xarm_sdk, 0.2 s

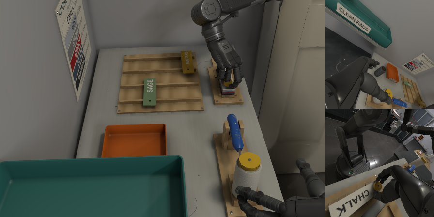R 300 -402 52, 0 0 -100, -22 98 0, 30, tips 15 25 125, 23 70 125, 6 70 125, -10 40 66, -21 39 59. L 511 77 233, -6 -94 -33, -98 -1 19, 96, tips 15 12 123, 21 -106 124, 4 -106 125, -13 -107 122, -28 -104 102. Base. Camera 809 358 721, -27 -71 -66, -93 38 -3
right.set_servo_cartesian([299.9, -402.3, 52.1, 179.9, -0.1, -167.4])
right.set_gripper_position(268)
right.move_thumb(15.3, 24.5, 124.8)
right.move_index(23.5, 69.7, 125.5)
right.move_middle(5.9, 69.9, 125.2)
right.move_ring(-9.9, 40.5, 65.9)
right.move_little(-21.4, 38.7, 59.4)
left.set_servo_cartesian([510.5, 77.2, 232.6, 150.2, -67.3, -61.8])
left.set_gripper_position(850)
left.move_thumb(15.0, 12.0, 123.1)
left.move_index(21.1, -105.6, 124.2)
left.move_middle(4.0, -106.2, 125.3)
left.move_ring(-12.6, -106.9, 121.5)
left.move_little(-28.1, -104.4, 102.2)
base.move(0.0, 0.0, 0.0)

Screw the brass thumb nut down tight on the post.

right.set_servo_cartesian([300.0, -402.3, 52.0, 179.9, -0.1, -167.5])
right.set_gripper_position(185)
right.move_thumb(15.3, 30.5, 124.8)
right.move_index(23.5, 64.7, 125.5)
right.move_middle(5.9, 65.4, 125.1)
right.move_ring(-9.9, 40.5, 66.1)
right.move_little(-21.2, 38.6, 58.9)
left.set_servo_cartesian([510.7, 77.4, 232.5, 150.3, -67.4, -62.0])
